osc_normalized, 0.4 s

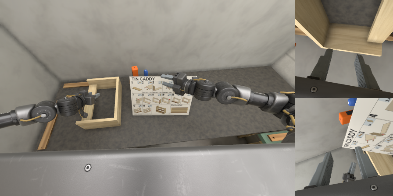R 511 -108 313, 61 72 -34, -22 -26 -94, 42. L 514 326 189, 75 -13 -64, 17 98 0, 42. Base. Camera 119 -2 765, 53 -2 -85, -3 -100 0

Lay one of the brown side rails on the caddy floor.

[0.000, 0.000, 0.000, 0.000, 0.000, 0.000, 0.24, -0.052, 0.217, -0.088, 0.004, 0.142, 0.038, -0.49, 0.000, 0.000, 0.000]
